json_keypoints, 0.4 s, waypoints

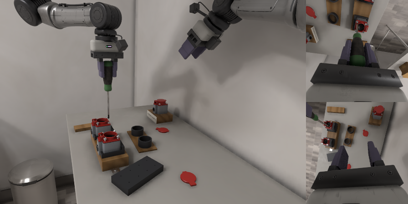R 294 -176 346, 29 60 -74, 91 -42 1, 50. L 199 76 268, 0 0 -100, -72 69 0, 29. Base. Camera -353 -271 372, 91 30 -30, 33 -94 4
{"right": {"points": [259.3, -248.5, 435.4, 262.0, -161.4, 345.9, 325.3, -190.9, 346.2]}, "left": {"points": [199.0, 75.8, 387.6, 181.8, 93.3, 267.6, 216.9, 59.5, 267.5]}, "base": [0.0, 0.0, 0.000]}

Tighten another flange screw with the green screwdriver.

{"right": {"points": [259.0, -248.3, 435.0, 261.7, -161.1, 345.4, 325.0, -190.7, 345.8]}, "left": {"points": [199.3, 89.1, 387.5, 189.2, 87.5, 267.6, 208.8, 91.6, 267.5]}, "base": [-0.1, -0.2, 0.000]}
